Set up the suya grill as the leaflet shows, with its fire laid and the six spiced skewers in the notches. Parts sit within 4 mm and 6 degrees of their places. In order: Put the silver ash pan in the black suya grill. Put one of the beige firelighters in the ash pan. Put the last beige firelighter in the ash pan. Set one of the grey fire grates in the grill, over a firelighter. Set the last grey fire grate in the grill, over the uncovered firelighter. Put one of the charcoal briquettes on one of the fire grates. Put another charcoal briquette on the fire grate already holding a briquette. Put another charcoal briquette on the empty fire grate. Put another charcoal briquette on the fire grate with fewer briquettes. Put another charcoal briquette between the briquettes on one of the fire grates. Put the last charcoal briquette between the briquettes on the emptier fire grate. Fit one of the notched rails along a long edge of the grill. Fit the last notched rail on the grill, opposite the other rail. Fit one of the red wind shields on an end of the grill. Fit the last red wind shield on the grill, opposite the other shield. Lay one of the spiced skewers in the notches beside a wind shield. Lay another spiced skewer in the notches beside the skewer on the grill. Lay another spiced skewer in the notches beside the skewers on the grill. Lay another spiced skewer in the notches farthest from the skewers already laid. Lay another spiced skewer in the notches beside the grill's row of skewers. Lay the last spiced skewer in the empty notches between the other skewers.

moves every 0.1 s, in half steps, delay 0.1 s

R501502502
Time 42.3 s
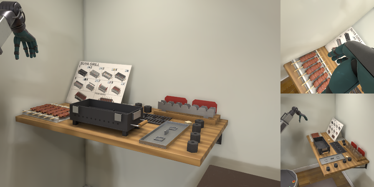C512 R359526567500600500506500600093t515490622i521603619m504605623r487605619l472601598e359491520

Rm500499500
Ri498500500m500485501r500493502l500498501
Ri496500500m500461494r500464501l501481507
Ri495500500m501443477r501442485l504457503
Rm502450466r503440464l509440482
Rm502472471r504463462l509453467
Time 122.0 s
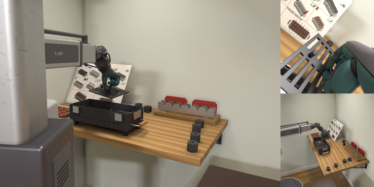C512 R457570584502600504546496589000t518538605i520555604m507533571r492529565l484531556e441520532

R442522442500500500500
R458520459
R478518479
R491514492
hold
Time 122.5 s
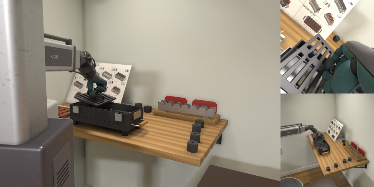C512 R444576570502600504546495589000t518538605i520555604m507533571r492529565l484531556e430524518

hold
hold
R498496501500494500500
R497492502502488499500
R497492502502484499500
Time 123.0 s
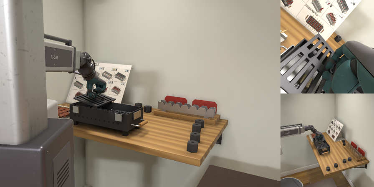C512 R444576570502600504543495590000t518538605i520555604m507533571r492529565l484531556e430525517

R497492502502486499500
R498494501500492500500
hold
hold
R500500500
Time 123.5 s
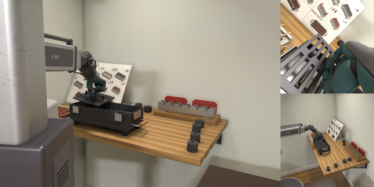C512 R443575571503600505535495593000t518538605i520555604m507533571r492529565l484531556e431524517

R500504500502498499500
R502506499
R502508499
R500508500
R500508500
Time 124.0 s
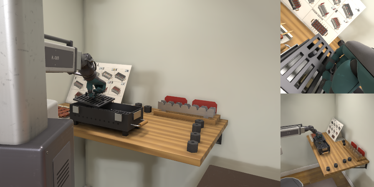C512 R443577571503600505534494594000t518538605i520555604m507533571r492529565l484531556e431526516

R500510500
R500510500
R499508498
R499506496
R498506494
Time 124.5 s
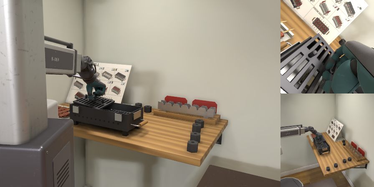C512 R443580570503600505534494594000t518538605i520555604m507533571r492529565l484531556e431528516

R497504492
R497504492
R496506495
R499508498
R500510500
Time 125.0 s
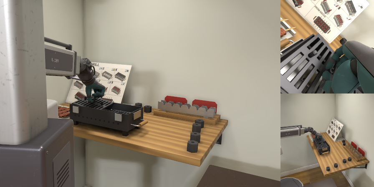C512 R442582569503600505534494594000t518538605i520555604m507533571r492529565l484531556e430530515

R500510500
R498508501t504525477i505479481m500500499r499500498
R498508501498500501500
R497508502496500501500
R498508504496500501500
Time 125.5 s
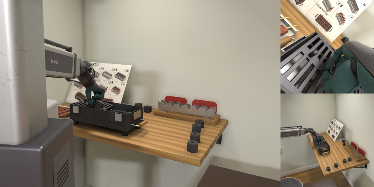C512 R442585569503600504535495594000t518538605i520555604m507533570r492528564l483531556e430532515

R498508504497500502500
R498508504497500502500
R497506502497500502500
R497508502497500502500
R500508503496500501500
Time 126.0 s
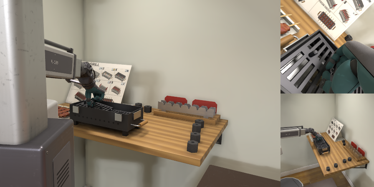C512 R441588570501600501535499594000t518538605i520555604m507533570r492528564l483531556e430533518

R501508502
R500508500498500501500
R500508500
R500510500498500501500
R500510500498500501500
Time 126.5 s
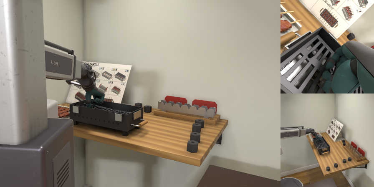C512 R441591570500600498535501594000t518538605i519555604m507533570r492528564l483531556e431535519

R501506502
R500498500
hold
hold
hold
hold
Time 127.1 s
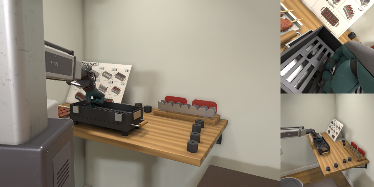C512 R441592570500600498535502594000t518538605i519555604m507533570r492528564l483531556e431536520

hold
Ri505479482
R501502502t502513491i502489493r500500499l500500501
Rt500499500i500501500r500501500l500501500
Rr499500500l501500500
Rt500499500r500499500l501500500
Rt500499500i500501500r500499500
Rt500498499r500500499
Rt500495500i499505501m500500502r500501501l500500502
Rt500491499i498510501m500501508r500501505l499500508
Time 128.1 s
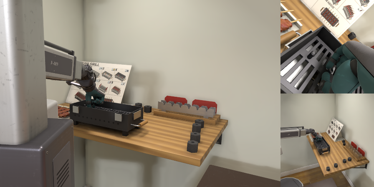C512 R441592570500600498535502594000t518535605i519558605m507533570r492528565l483532556e431536520

Rt500493500i498509500m500501511l500499508
Rt500498499i499504499m500502511r499502509l500500506
Rl500500506
Ri500499500m499502504
Rm499501503r500501503l500500504
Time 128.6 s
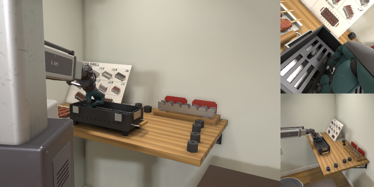C512 R441592570500600498535502594007t518528604i518567605m507534583r491530575l483531566e431536520

Rm500501503l500501502
Rm500501502l500501502
Rl500501502
Rm500501501l500501502
R502496499
R502484499
R503466500
R503450500
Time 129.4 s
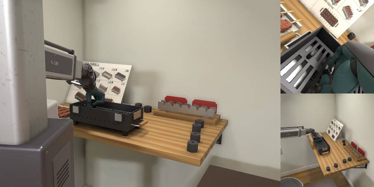C512 R441590570500600498535502594007t518529604i518567605m506536587r491531578l482532570e431534520

R506452498
R508464497
R506482498
hold
hold
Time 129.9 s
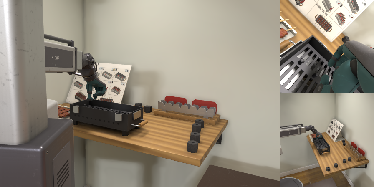C512 R442579569500600498535502594007t518529604i518567605m506536587r491531578l482532570e432525519

R501502502
hold
hold
hold
R501502502
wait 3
Rt500499501i500501502
Rt500493508i498510510
Rt501480515i498524514
Rt498468516i498531510
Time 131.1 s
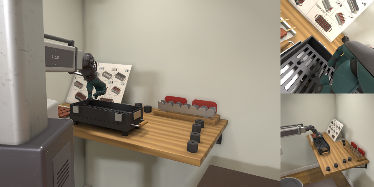C512 R443579569500600498535502594011t518527607i517570609m506536587r491531578l482532570e432525519

Rt498470509i500525502
Rt499481503i500513499
Rt500491500
Rt499497500
hold
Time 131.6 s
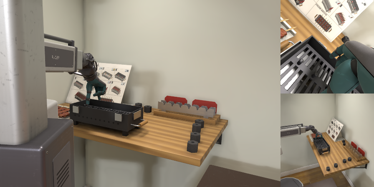C512 R443579569500600498535502594064t517491622i515603619m506536587r491531578l482532570e432525519

R504496499t498504500i500497501
R512486496t499508500i500494502
R529474488500502500500t500510500i500491503
R548466480500504500500t500510500i500490503
R569468471500504500500t500510500i500490502
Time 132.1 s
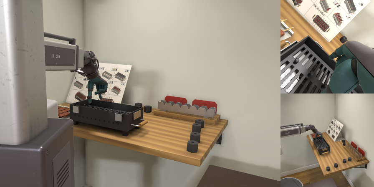C512 R446575568500600498535502594054t515498622i515597620m506536587r491531578l482532570e434522518

R585476466500504500500t500511500i500490502
R591490464500506500500i500496501
R594500462500506500500t500500499i500496501
R596506460499506498500t500499499
R594510462499508498500t500499500
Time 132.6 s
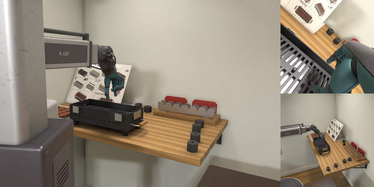C512 R468569559499600498539502592036t515510622i515586623m506536587r491531578l482532570e452518510

R592514461500508500500t500502500
R594514462502506499500t500503500
R594512462500506497500t500505500i500494500m500500499r500500499
R594512462499506498500t501517498i501481499m500499496r500499496l501500498
R594514462499506498500t499500500i500501500m500500501r500500499l500500501
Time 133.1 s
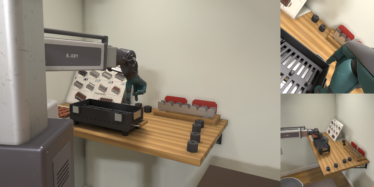C512 R494572548499600499545501589032t515512622i516582623m506536587r491531578l482532570e472520501

R594514462500506497500t499496501i499507500m500500501
R592512461502506499500t499492501r500500501
R592512461500508500500
R594512462499508498500
R594514462499506498500
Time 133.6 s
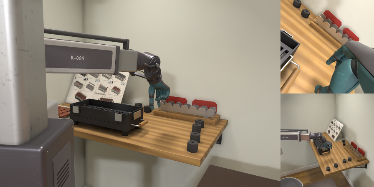C512 R520575537499600500550501587031t515513622i515582623m506536586r491531578l482532570e492523494

R593516463500506497500
R593518463500506497500
R590524463499506498500
R590530463500506500500
R581540467
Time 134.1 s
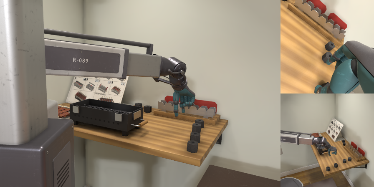C512 R546579526499600500555501584032t515512622i515583623m506536586r491531578l482532570e514526487

R564550475500502497500
R540550484499502498500
R518538491
R504524499
hold
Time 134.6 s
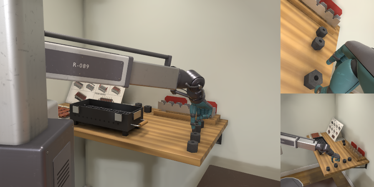C512 R561591520499600500556501583032t515512622i515583623m506536586r491531578l482532570e528536482

R498502501
hold
hold
R498510501
R496522501500502497500
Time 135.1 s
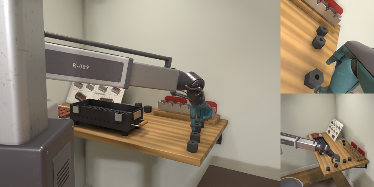C512 R561592520499600500557501582032t515512622i515583623m506536586r491531578l482532570e528537482

R496534501
R498542501
R500540500
R500532500
R498520501
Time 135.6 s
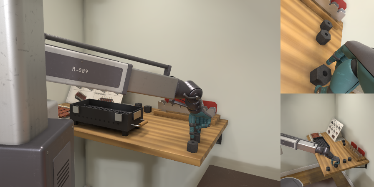C512 R560601520500600500557500582032t515512622i515583623m506536586r491531578l482532570e527544482

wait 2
R500502500t500503500
Rt500505500i500498500
hold
Ri500497500
Ri500497500
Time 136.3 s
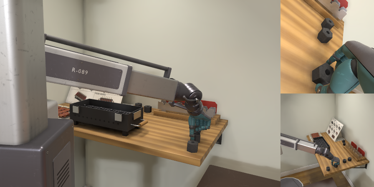C512 R560602520501600500557500582026t515517622i515580623m506536586r491531578l482532570e527546482

Ri500497500
Rt501501500i500497500
Rt501502500i500497500
Rt500502500i500496500
Rt500502500i500494500
Rt500504500i500494500
Rt500504500i500493500
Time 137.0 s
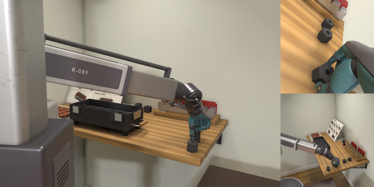C512 R560602520501600500557500582020t515519622i515573623m506536586r491531578l482532570e527546482

Rt500503499
Rt500509498i501489499m500499498r500499497l501500498
Rt501516496i502485497m500498496r500499496l502499496
Rt502518495i502485497m500498496r500499496
Rt502520495i502484497m500498496r500499496l502499496
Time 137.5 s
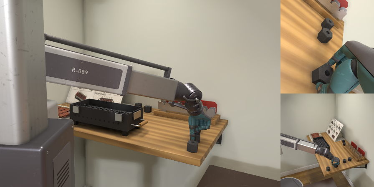C512 R560602520501600500557500582018t515519622i515569623m506535584r491531577l482532568e527546482

Rm500498496r500499496l501499496
Rt501517496i502483497m500499496r500499496l501499496
Rm500499496r500499496l501499496
Rm500499496r500499496l501500497
R500500500m500499496r500499496
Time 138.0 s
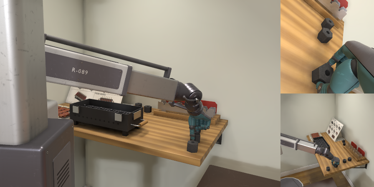C512 R560602520501600500557500582016t515520622i515569623m507533578r492529571l484530562e527546482

R498490501m500499496r500499496l500501498
R495478504m500499496r500499496
R479464509500502500500
R460456516500504500500m500500497r500500497l500501499
R437452524500508500500
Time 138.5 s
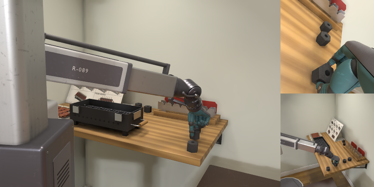C512 R558597520501600500558500582015t515520622i515569623m507532573r492528567l483531558e524542483

R421450529500512500500
R413456532501514502500
R410458535501516502500m500501499r500501498
R407462534498516501500
R409462536498516501500
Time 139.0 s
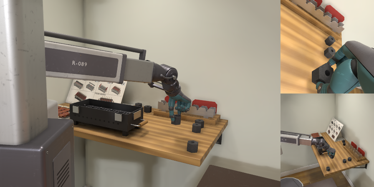C512 R537584528501600501567499574016t515520622i515569623m507532571r492528565l483531557e502530489

R409464536501516502500
R409464536501514502500
R407464534498514501500
R407470534498514501500
R406476535501514502500
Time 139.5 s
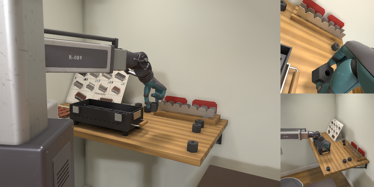C512 R512573537501600500577500564016t515520622i515569623m507533570r492529565l483531556e478521497

R410486535501514502500
R423504532500510500500
R443522524498506501500
R467530513
R488528504
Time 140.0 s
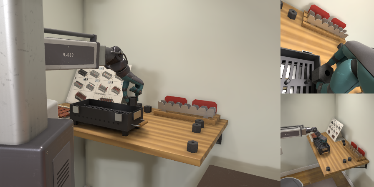C512 R490571546501600500584499555016t515520622i515569623m507533570r492529565l483531556e457519505

R498518501501500502500
hold
hold
R500504500
R502512499497502502500
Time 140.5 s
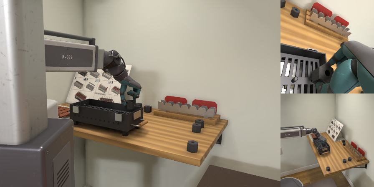C512 R488574546500600500584500554016t515520622i515569623m507533570r492529565l483531556e456522506

R502520499497504505500
R502528499498504504500
R500532500
R501528502
R501524502
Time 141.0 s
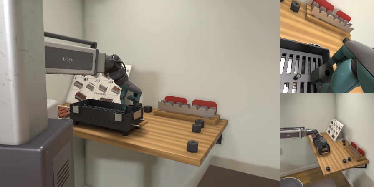C512 R489580546497600499585503552016t515520622i515569623m507533570r492529565l483531556e457526507

R500520500
R500514500
R500508500
hold
hold
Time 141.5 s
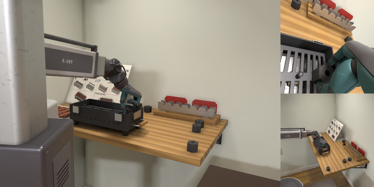C512 R489584546497600499585503552016t515520622i515569623m507533570r492529565l483531556e458529507

hold
hold
R498504501
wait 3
Rt501509498i501491499
Rt500501500i500501500r500500501
Rt500499500r500499500
Ri500501500r500500499
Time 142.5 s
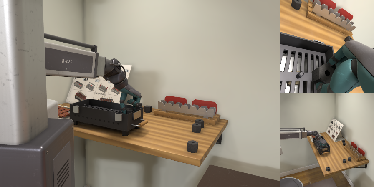C512 R488584546497600499585503552018t515519622i515571623m507533570r492529565l483531557e457530507

Rt500499500r500500499
Ri500501500
Rt500495500i500505500m500500501r500500501
Rt500493500i500510500m500502505r499501505l499501504
Rt500495500i500508500m500501510r499501506l499500506
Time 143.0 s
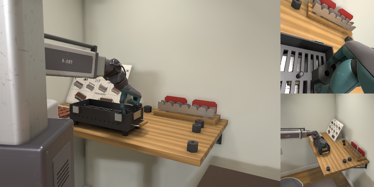C512 R488584546497600499585503552023t515515622i515574623m507533571r492528566l483531557e457529507

Rt500499500m500502512l500500510
Rt500502500r500501504l500500506
Rt500503500m499502504r500501503l500501504
Rm499501503r500501503
Rm500501503r500501503l500501502
Rr500501503l500501502
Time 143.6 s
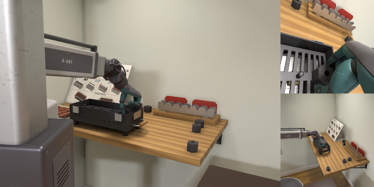C512 R488584546497600499585503552029t515515622i515581623m506536585r491531576l482532567e457529507

Rl500500504
Rm500500501
Rl500500501
Rl500500501
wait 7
R500492500
R502478499t500497500i500502500
R505466496
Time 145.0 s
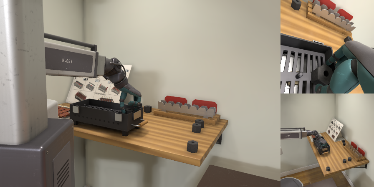C512 R488582546497600499585503552028t515515622i515581623m507536587r491531578l482532570e457529507

R512462493
R532470475
R554480458500498500500
R569492446500494500500
R577500442499492498500
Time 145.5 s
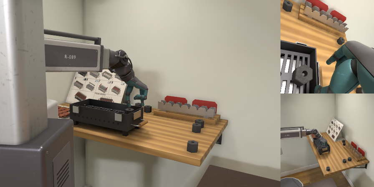C512 R497574539497600499584503553032t515512622i515582623m507536587r491531578l482532570e463522502

R579506438500494497500
R579510438502494499500
R577512440500494500500
R579512438499494498500
R579512438500494497500
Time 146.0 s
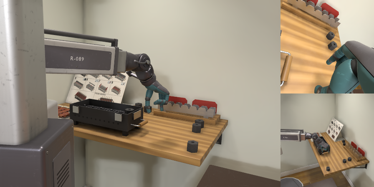C512 R519576522497600499581503559032t515512622i515582623m507536587r491531578l482532570e481522487

R577512440500494497500
R579514438500492497500
R577518440500492497500
R576526441499494498500
R571532445499494498500
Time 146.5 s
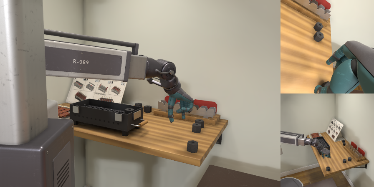C512 R540579505499600500576501565032t515512622i515583623m507536587r491531578l482532570e499526472

R561544452
R546550464500498497500
R527544479
R511530494
R500518500
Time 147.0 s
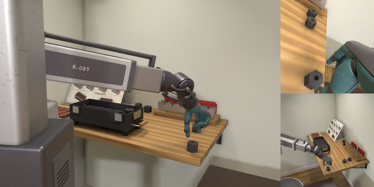C512 R553590495500600500574500567032t515512622i515583623m507536587r491531578l482532570e513535463

R498508501
hold
hold
R498512501498498501500
R498526501
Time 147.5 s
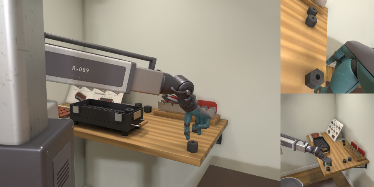C512 R553592495500600500574500567032t515512622i515583623m507536587r491531578l482532570e513537463

R498536501
R498542501
R501536502
R501526502
R498514501
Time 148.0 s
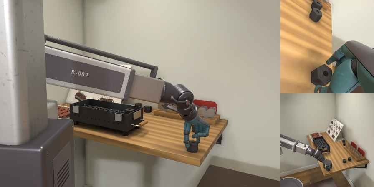C512 R553601495500600499574501568032t515512622i515583623m507536587r491531578l482532570e514543463

R498506501
hold
Rt501505500i500499500
Rt501506500i500498500
Rt500505500i500498500
Ri500497500
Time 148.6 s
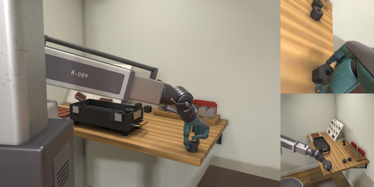C512 R553602495500600499574501568028t515516622i515581623m507536587r491531578l482532570e513545463

Ri500497500
Ri500497500
Rt500501500i500497500
Rt500502500i500497500
Ri500496500
Rt500505500i500494500
Ri500494500
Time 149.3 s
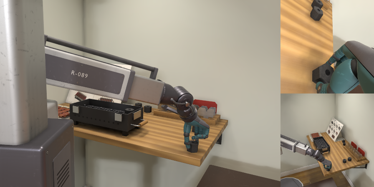C512 R553602495500600499574501568020t515520622i516574623m507536587r491531578l482532570e513545463

Rt500501500i500496500
Rt500506498i500492499m500500499r500500499l501500499
Rt501513497i501486498m500498496r500499496l501499497
Rt502518495i502484497l502499496
Rm500498496r500499496l502499496
Rt501519495i502484497m500498496r500499496l502500496
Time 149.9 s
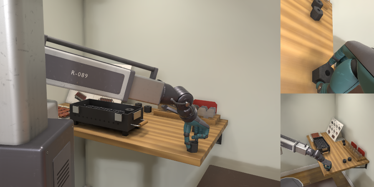C512 R553602495500600499574501568017t515520622i515570623m507535584r492531575l482531567e513545463

Rt501517496m500498496r500499496l501499496
Rm500499496r500499496l501499496
Rm500499496r500499496l501499496
Rm500499496r500499496
R500496500m500499496r500499496l500500498
